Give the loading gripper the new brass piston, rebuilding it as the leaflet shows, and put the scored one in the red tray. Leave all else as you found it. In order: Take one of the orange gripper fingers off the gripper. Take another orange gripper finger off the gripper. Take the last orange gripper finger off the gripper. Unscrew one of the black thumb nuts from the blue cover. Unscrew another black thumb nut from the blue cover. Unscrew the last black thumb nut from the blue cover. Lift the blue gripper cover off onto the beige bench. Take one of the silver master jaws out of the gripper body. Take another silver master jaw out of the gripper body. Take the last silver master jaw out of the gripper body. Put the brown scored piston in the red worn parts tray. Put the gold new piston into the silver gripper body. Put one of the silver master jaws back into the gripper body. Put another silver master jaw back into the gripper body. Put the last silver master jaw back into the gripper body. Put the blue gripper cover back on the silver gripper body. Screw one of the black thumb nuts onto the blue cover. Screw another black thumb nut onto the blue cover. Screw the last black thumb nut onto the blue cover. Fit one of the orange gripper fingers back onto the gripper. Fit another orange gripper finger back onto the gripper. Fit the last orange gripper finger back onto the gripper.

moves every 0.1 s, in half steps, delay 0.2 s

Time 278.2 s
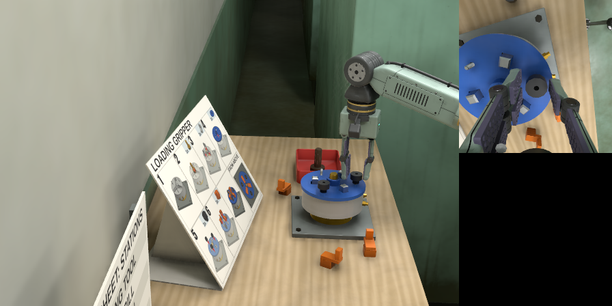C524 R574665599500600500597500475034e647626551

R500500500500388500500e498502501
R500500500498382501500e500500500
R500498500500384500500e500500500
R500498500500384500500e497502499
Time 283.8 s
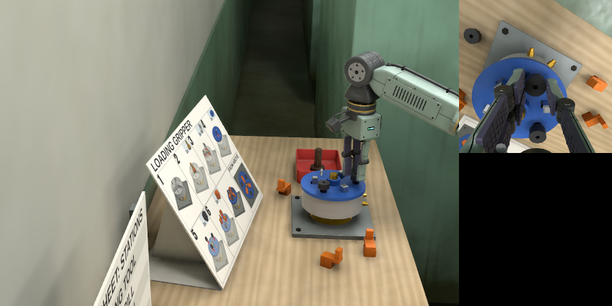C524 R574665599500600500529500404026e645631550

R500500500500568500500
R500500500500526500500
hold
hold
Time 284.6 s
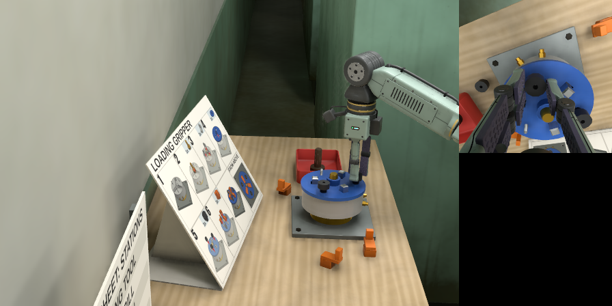C524 R574665599500600500459500409026e643634550

R500500500500492500500
R500500500500454500500e511480503
R500500500500412500500e521464506
R500500500500392500500e526452511
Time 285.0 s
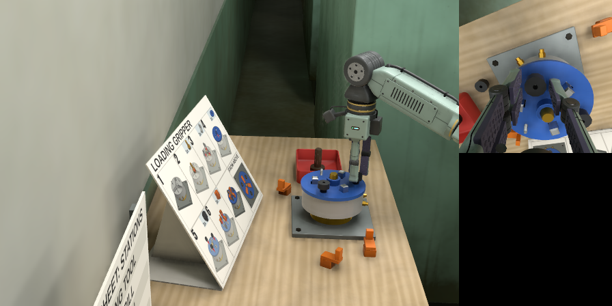C524 R574665599500600500460500408034e643634550

R500500500500384500500e517468507
R500498500500384500500e509484503
R500500500501384502500e501504497
R500500500498386501500e502502499
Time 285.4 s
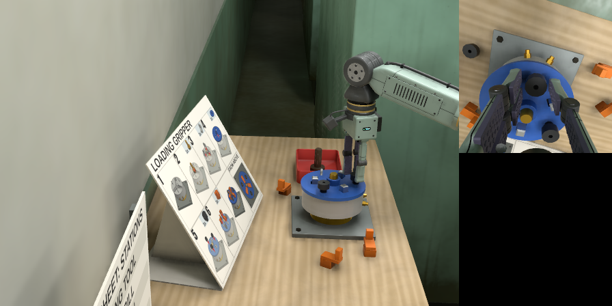C524 R574665599501600500518500402034e647626551

R500500500500384500500e500502500
R500500500500384500500e499504498
R500500500500386500500e502498499
R500500500500386500500e500498500
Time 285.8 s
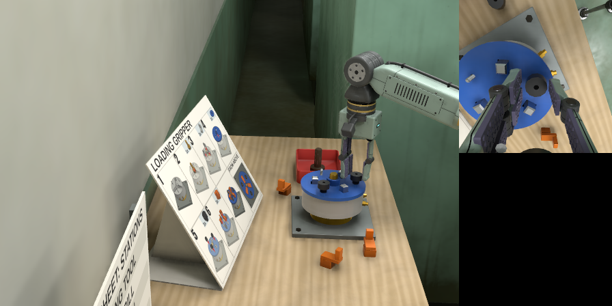C524 R574665599500600500590500456034e647626551

R500500500498384501500e500500500
R500500500500386500500e500502500
R500500500500384500500e500500500
R500500500500386500500e500500500
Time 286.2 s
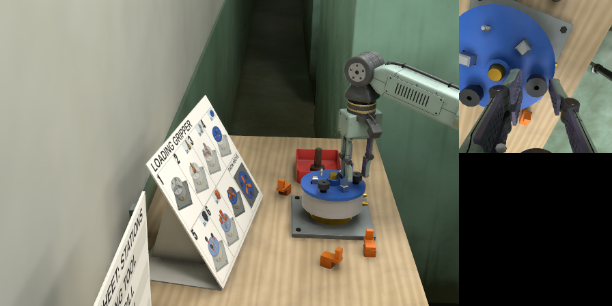C524 R574665599500600500594500535034e647626551

R500500500498386501500e497504499
R500500500498382501500e498502501
R500500500500384500500e498500501
R500500500500386500500e503494501
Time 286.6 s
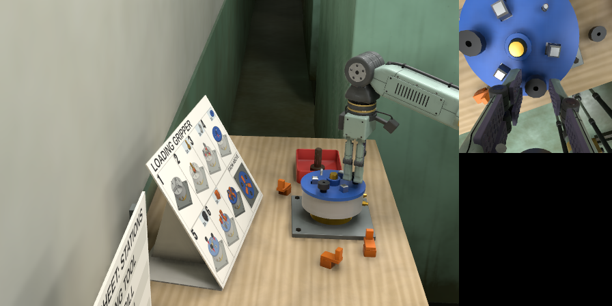C524 R574665599500600500547500588034e647626551

R500500500501382502500e500500500
R500500500500386500500e497504499
R500500500500384500500e500500500
R500500500500384500500e501496502
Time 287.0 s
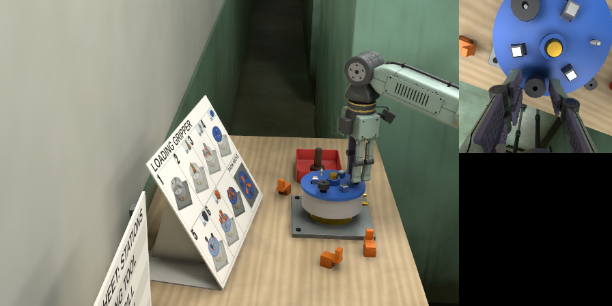C524 R574665599500600500457500591034e647626551

R500500500498382501500e501496502
R500500500500386500500e498502501
R500500500500384500500e498502501
R500500500500386500500e498500501
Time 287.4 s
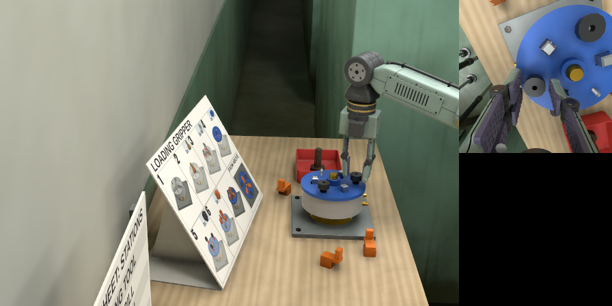C524 R574665599500600500405500531034e647626551

R500500500498392501500e500498500
R500500500498432501500
R500500500500472500500
hold
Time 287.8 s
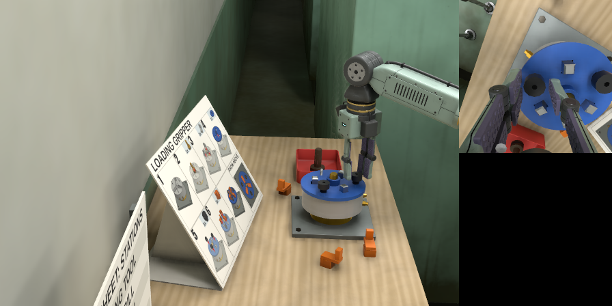C524 R574665599501600500412500452034e647626551

R500500500500500500482
hold
hold
hold
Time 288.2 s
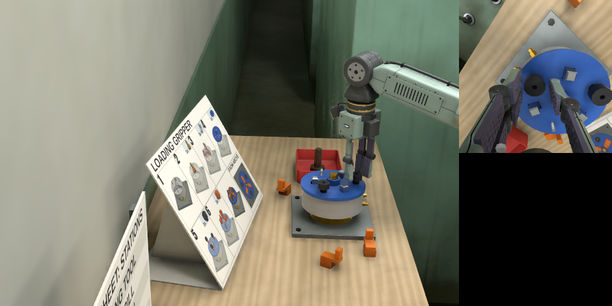C524 R574665599501600500419500442034e647625552

hold
hold
R499500498501508502500
R497500499501546502500
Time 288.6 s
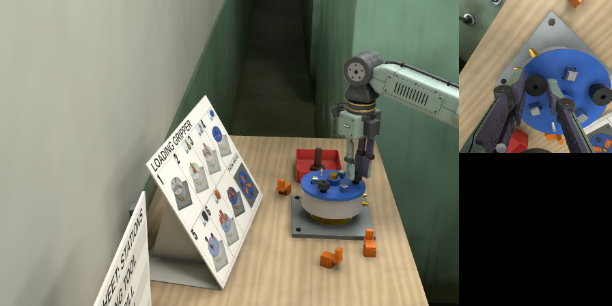C524 R574665600501600500419500442027e647625552

R497500499500586500500
R497500499500610500500e488522495
R497500499500614500500e495512497
R497500499500618500500e500500500
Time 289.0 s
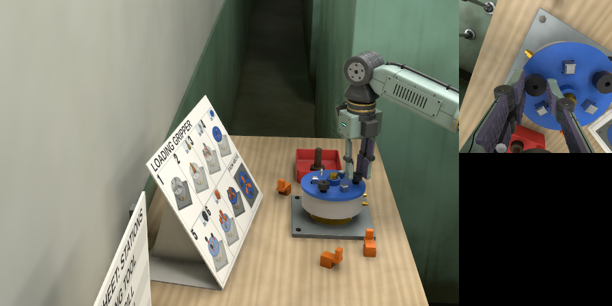C524 R575665600500600500405500469026e645630550

R497500499500618500500e499502498
R497500499500618500500e502498499
R497500499500614500500e497506499
R497500499500614500500e498502501
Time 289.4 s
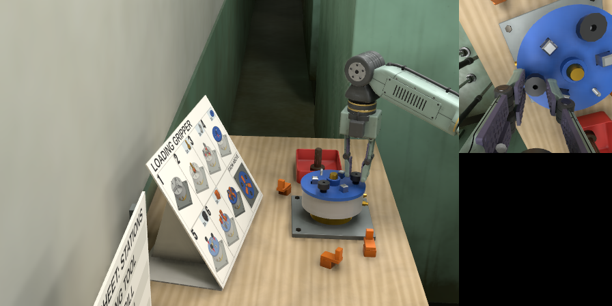C524 R575665600500600500408500539026e645631550

R496500499500616500500e501496502
R496500499500618500500e500498500
R496500499500618500500e503494501
R496500499500616500500e497506499
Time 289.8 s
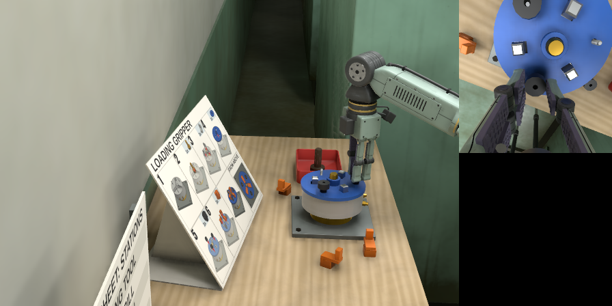C524 R575665599500600500465500594026e645631550

R496500501502614499500e500502500
R496500501502618499500e497504499
R496500501502616499500e502498499
R496500501502616499500e502498499
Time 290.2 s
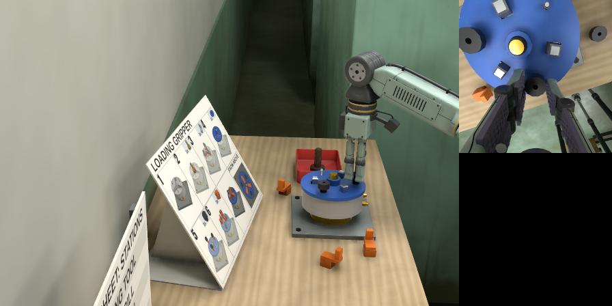C524 R575665599500600500555500584026e645631550

R496500501502616499500e500500500
R496500501502618499500e498500501
R496500501502616499500e496506499
R496500501502618499500e498500501
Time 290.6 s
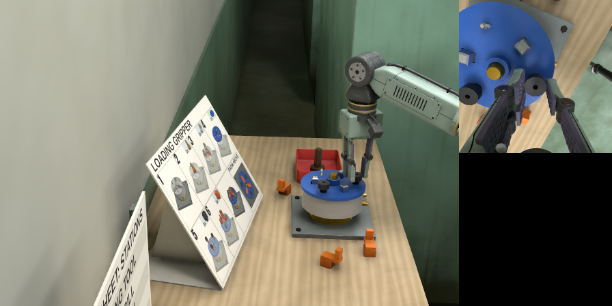C524 R575665599500600500599500517026e645631550

R498500501502616499500e496500501
R499500503500618500500e499496503
R499500503500616500500e494502502
R499500503500614500500e496500501
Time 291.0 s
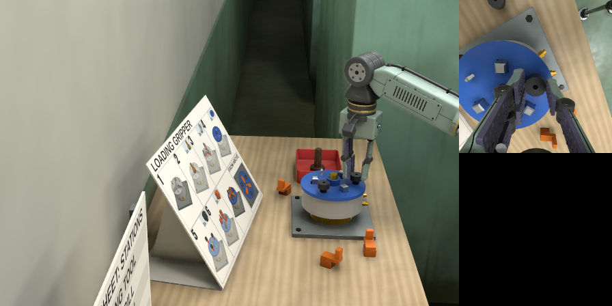C524 R575665599500600500579500439026e645631550

R498500501499616498500e494506500
R498500501499616498500e496502501
R498500501500608500500e491512499
R498500501500568500500
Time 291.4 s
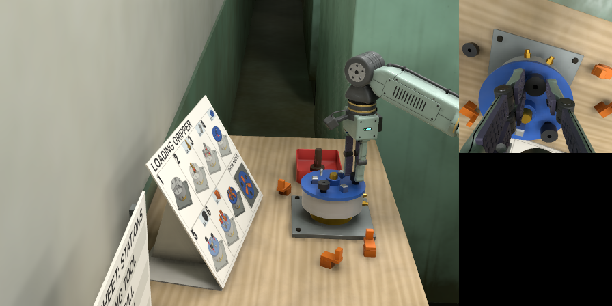C524 R574665599500600500509500400026e644632550

R498500501500528500500
hold
hold
R498500501500498500514
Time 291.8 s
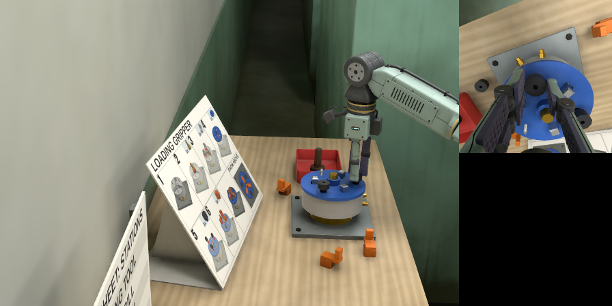C524 R574665599500600499459500409026e643634550

R498500501500498500508
hold
hold
R502500499500492500500
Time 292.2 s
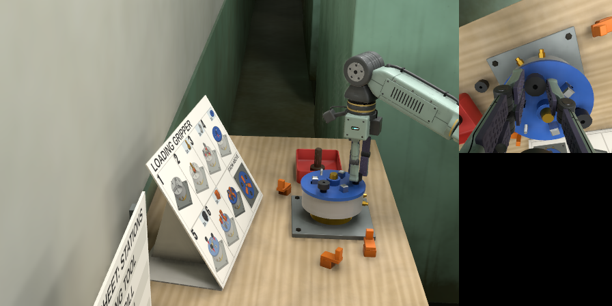C524 R574665599500600499459500409030e643634550

R502500499500454500500e513482502
R500500500500412500500e523460507
R500500500500390500500
R500500500501384502500e516474505
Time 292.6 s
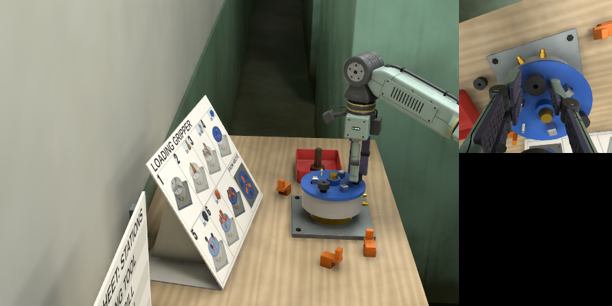C524 R574665599500600500470500405034e643632550

R499500498501386502500e509490501
R500500500500384500500e502498499
R500500500500384500500e503496501
R500500500500384500500e502500499
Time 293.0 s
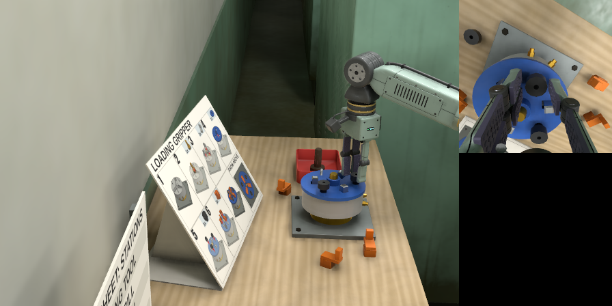C524 R574665599500600500538500408034e647626551

R500500500500384500500e498502501
R500500500500386500500e500500500
R500500500500384500500e499504498
R500500500498386501500e500500500
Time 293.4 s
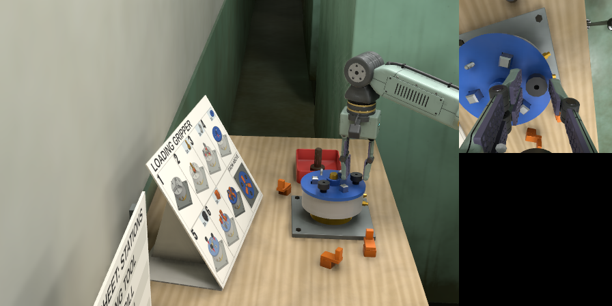C524 R574665599500600501597500475034e647626551

R500500500500384500500e500502500
R500500500500382500500e498502501
R500500500500386500500e500498500
R500500500498384501500e500498500
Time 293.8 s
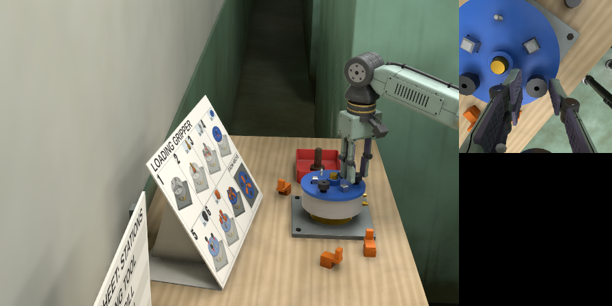C524 R574665599500600500584500555034e647626551

R500500500500386500500e500500500
R500500500500386500500e500502500
R500500500500384500500e500500500
R500500500500384500500e500500500
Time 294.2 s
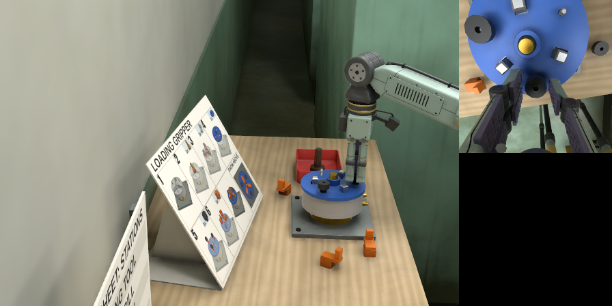C524 R574665599500600500517500598034e647626551

R500500500500384500500e497504499
R500500500500384500500e501496502
R500500500498386501500e498500501
R500500500498386501500e500498500
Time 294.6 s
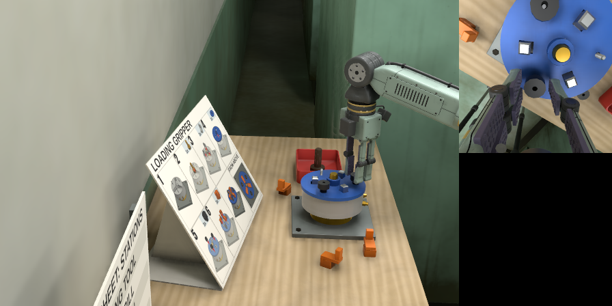C524 R574665599500600500439500579034e647626551

R500500500500384500500e497504499
R500500500500384500500e502498499
R500500500500384500500e503496501
R500500500498392501500e503496501
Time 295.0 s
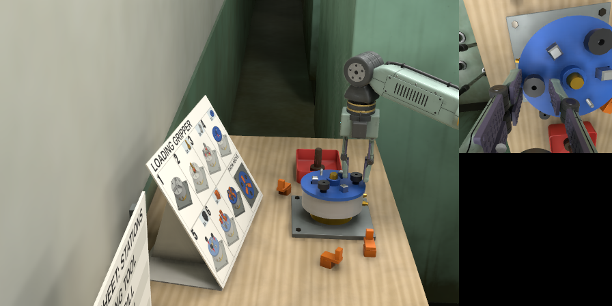C524 R574665599500600499402500520034e647626551

R500500500500432500500
R500500500500472500500
hold
R500500500500500500483
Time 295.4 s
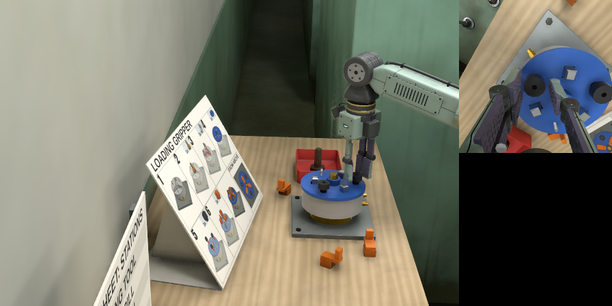C524 R574665599501600500416500446034e647625552

hold
hold
hold
hold
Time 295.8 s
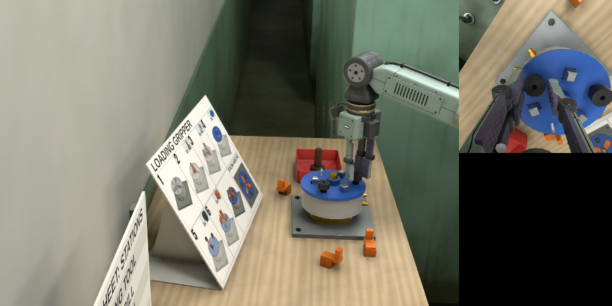C524 R574665599501600500419501442027e647625552

hold
R500500500499508503500
R500500500501546502500
R498500501500588500500
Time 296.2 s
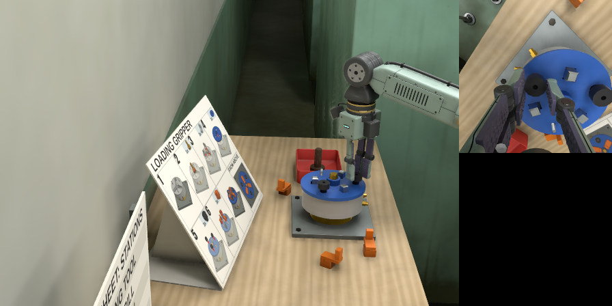C524 R574665599501600500419501442026e647625552

R497500499500610500500e488520495
R497500499500614500500e495510497
R497500499500616500500e500500500
R497500499500616500500e498502501
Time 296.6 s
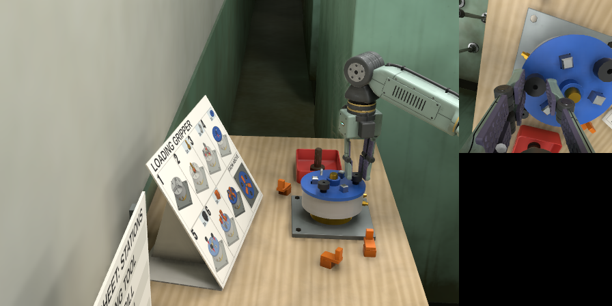C524 R575665600500600499402500479026e645630550

R497500499500618500500e503496501
R497500499500618500500e497504499
R497500499500616500500e497504499
R496500499500614500500e501496502
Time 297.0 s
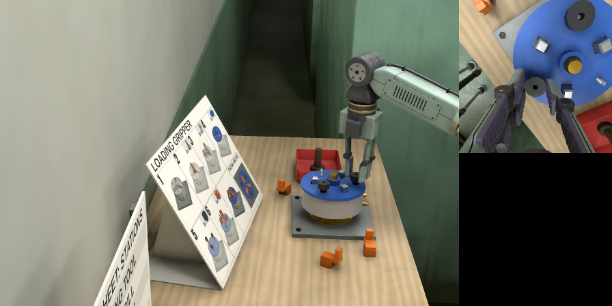C524 R575665600500600500418500557026e645631550

R496500499500614500500e500500500
R496500499500616500500e500500500
R496500499500616500500e497506499
R496500501503616501500e503496501
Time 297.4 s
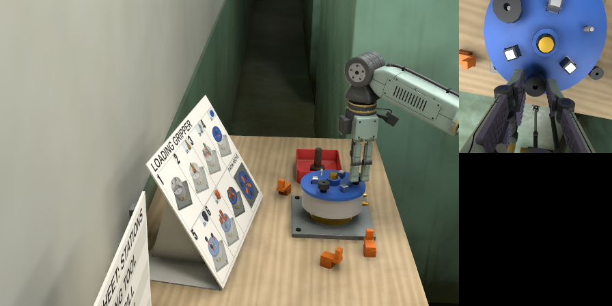C524 R575665599500600500496500600026e645631550

R496500501503614501500e502498499
R496500501502614499500e500498500
R496500501502614499500e496506499
R496500501502616499500e498502501
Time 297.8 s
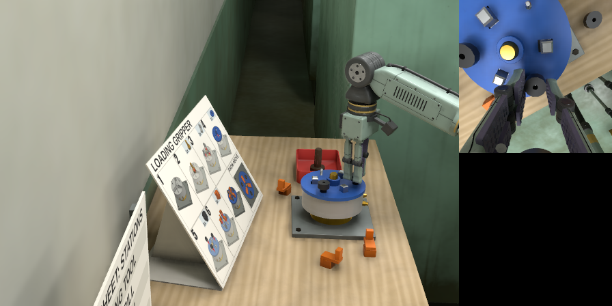C524 R575665599500600500563500577026e645631550

R496500501502616499500e500498500
R496500501502616499500e498500501
R496500501502616499500e501494502
R496500501500616500500e496506499
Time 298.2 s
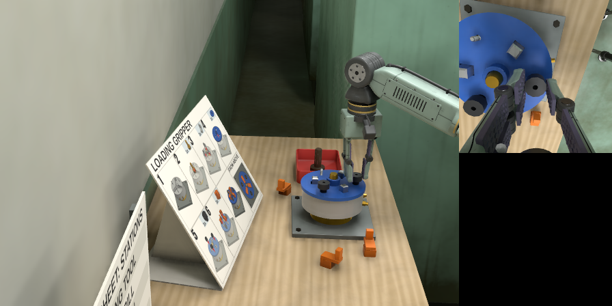C524 R575665599500600500600500497026e645631550

R498500501500618500500e498500501
R498500501500616500500e498502501
R498500501502616499500e501494502
R498500501502616499500e493510498
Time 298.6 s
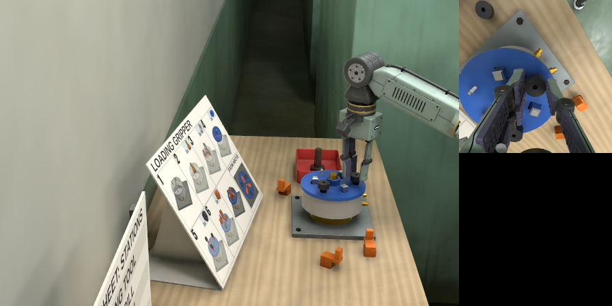C524 R575665599500600500566500424026e644632550

R498500501502616499500e496504499
R498500501502610499500e494508500
R498500501502570499500
R498500501500530500500
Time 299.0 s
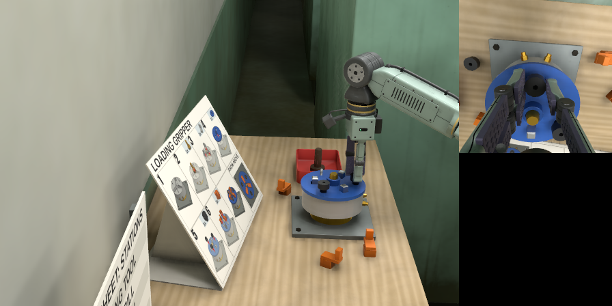C524 R574665599501600500499500400026e644632550

hold
hold
R498500501502498499514
R498500501502498499508
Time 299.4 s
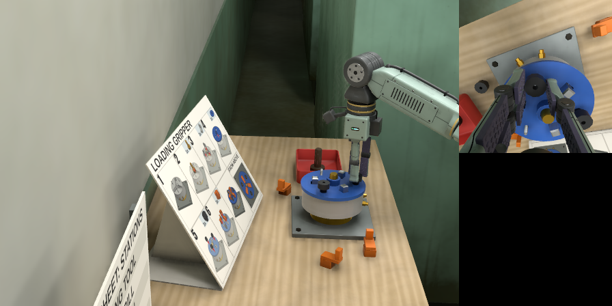C524 R574665599501600499458500409026e643633550

hold
hold
R502500499500492500500
R502500499498454501500e513480502
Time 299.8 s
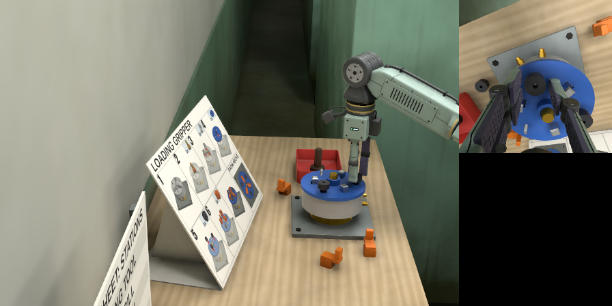C524 R574665599501600500459500409034e643633550

R500500500498412501500e521460508
R500500500499388503500
R500500500501388502500e514480504
R500500500500386500500e505490503
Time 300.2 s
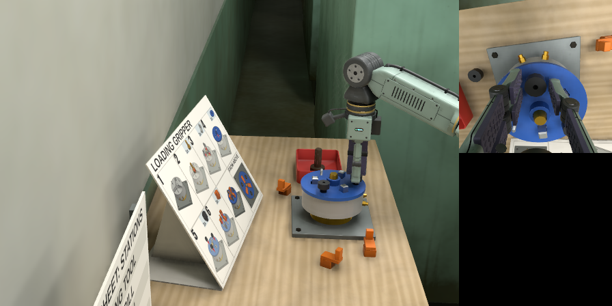C524 R574665599501600500489500401034e645629550

R500498500500384500500e500500500
R500500500500384500500e502500499
R500500500501386502500e502500499
R500500500500386500500e500500500
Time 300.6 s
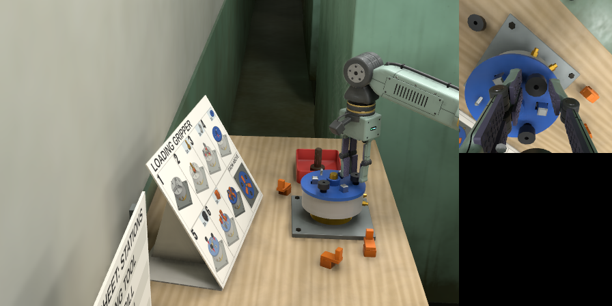C524 R574665599501600500557500418034e647626551

R500500500500386500500e503496501
R500500500500384500500e500502500
R500500500498384501500e500498500
R500500500500384500500e497504499
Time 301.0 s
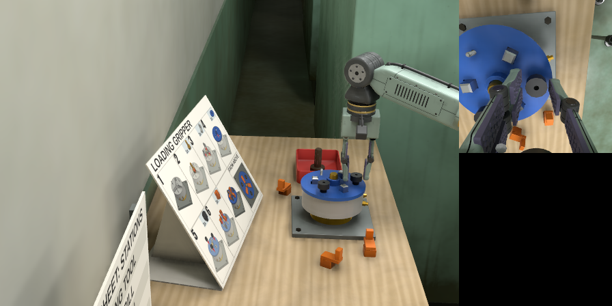C524 R574665599500600501599500485034e647626551

R500500500500386500500e497504499
R500500500500384500500e500500500
R500500500500384500500e498502501
R500500500500386500500e500500500
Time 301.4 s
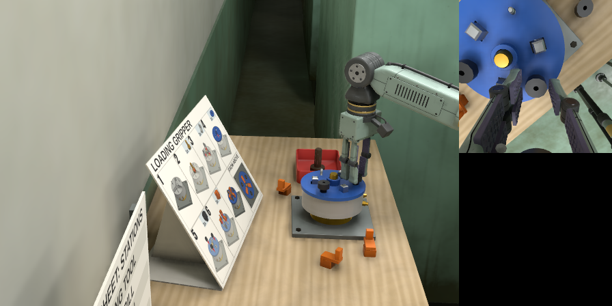C524 R574665599500600500572500570034e647627551

R500500500500384500500e498502501
R500498500498384501500e501496502
R500500500498384501500e500498500
R500500500500386500500e497502499
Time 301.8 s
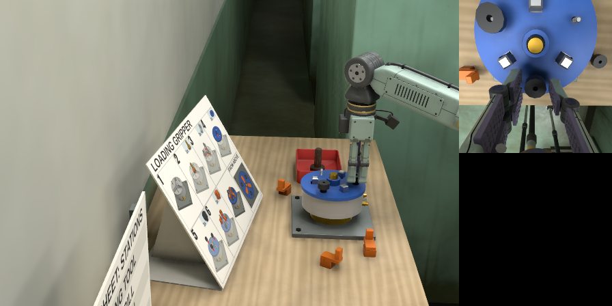C524 R574665599500600500497500600034e647626551

R500502500500384500500e499502498
R500500500500384500500e500502500
R500500500498386501500e500500500
R500500500500386500500e500500500
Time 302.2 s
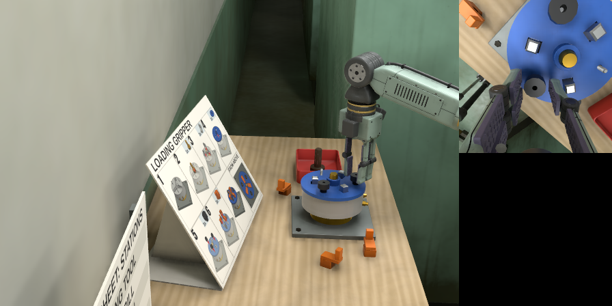C524 R574665599500600500432500573034e647626551

R500500500501386502500e503496501
R500500500501384502500e503496501
R500500500498392501500e501496502
R500500500500430500500
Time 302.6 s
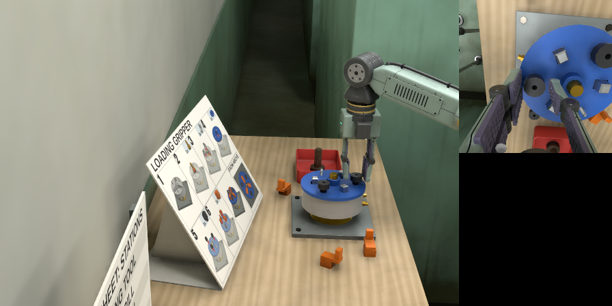C524 R574665599500600500400500500034e647626551

R500500500500472500500
hold
R500500500500500500483
hold
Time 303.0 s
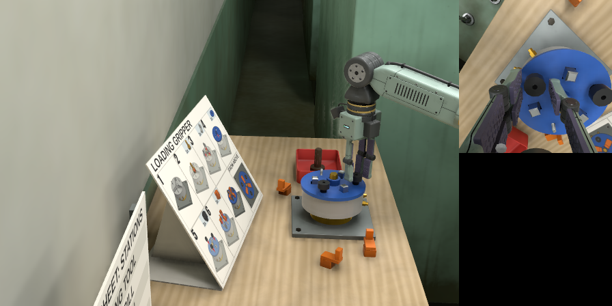C524 R574665599500600500419500442034e648625552

hold
hold
hold
hold
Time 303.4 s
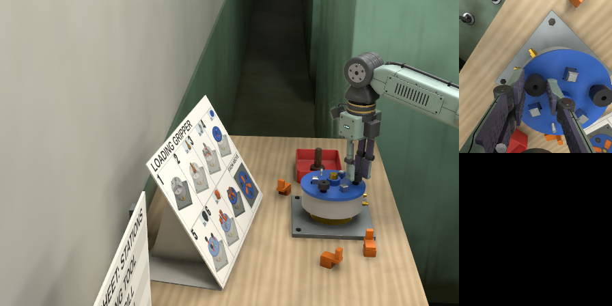C524 R574665599500600500419500442027e648625552

hold
hold
R499500498500508500500
R499500498500546500500
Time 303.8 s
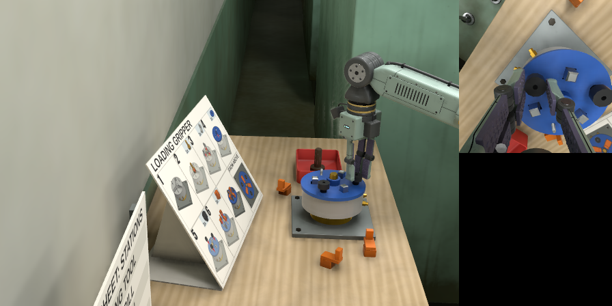C524 R574665599500600500419500442026e648625552

R498500501500586500500
R498500501500610500500e485530492
R497500499500616500500e492514496
R497500499500614500500e498502501
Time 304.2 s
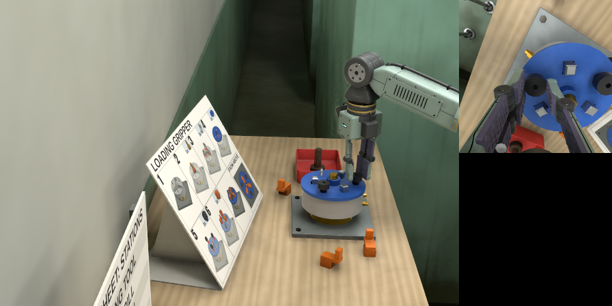C524 R575665600500600500405500468026e645629550

R497500499500616500500e497506499
R497500499500618500500e503496501
R497500499500616500500e501494502
R497500499500618500500e501494502
